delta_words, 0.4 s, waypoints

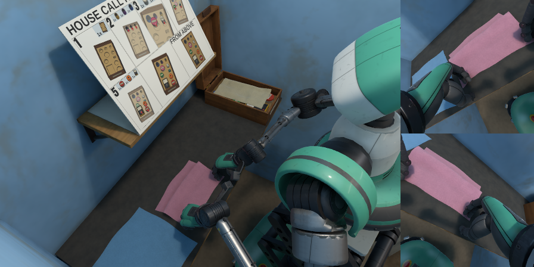R 71 894 538, 6 99 -11, -85 10 52, 30, tips 15 24 124, 24 69 125, 6 69 125, -10 40 66, -22 39 59. L -26 892 365, 17 99 -4, 84 -16 -51, 31, tips 15 -24 124, 23 -68 125, 7 -71 126, -9 -40 66, -21 -39 59. Base. Camera 912, -2 76 65, 100 3 0

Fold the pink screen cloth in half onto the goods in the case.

R right 2 down 1 near 1 tipaway 0 close 1t500500500i500499500m501498499r500500500l500500500 L right 2 down 1 near 2 tipright 1 close 2t500498500i500501500m499504500r500500500l500500500 B500500500
